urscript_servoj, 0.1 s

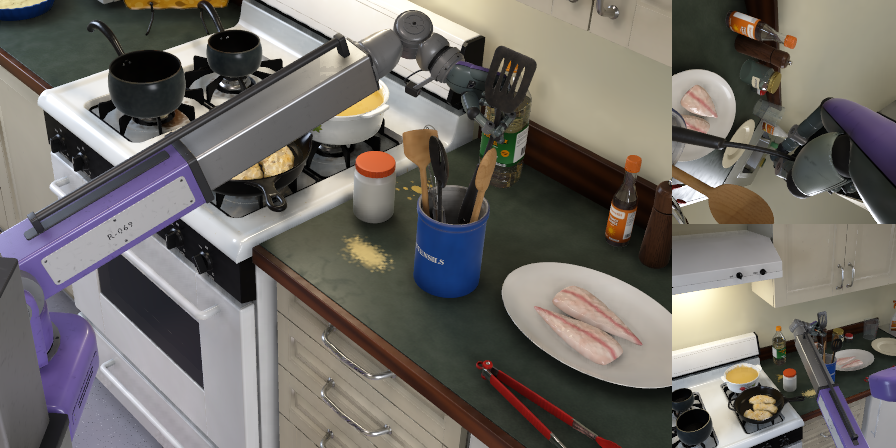R joints 55 108 319 -60 -79 -15, 349 -776 286, -87 -24 -43, 31 -94 -10, 0, tips 16 50 118, 22 55 121, 5 46 119, -8 29 64, -17 31 57. Torso joints 556. Camera -1192 -598 1207, 81 5 -59, 7 -100 2
servoj([0.9651, 1.8843, 0.319, -1.0526, -1.3727, -0.2540])
rq_move(255)
set_thumb([0.016, 0.050, 0.118])
set_index([0.022, 0.055, 0.121])
set_middle([0.005, 0.046, 0.119])
set_ring([-0.008, 0.029, 0.064])
set_little([-0.017, 0.031, 0.057])
set_torso([0.556])

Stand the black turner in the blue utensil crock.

servoj([0.9596, 1.8445, 0.319, -1.1077, -1.4163, -0.1964])
set_thumb([0.020, 0.071, 0.105])
set_index([0.020, 0.039, 0.115])
set_middle([0.005, 0.038, 0.114])
set_ring([-0.008, 0.028, 0.064])
set_little([-0.016, 0.031, 0.058])
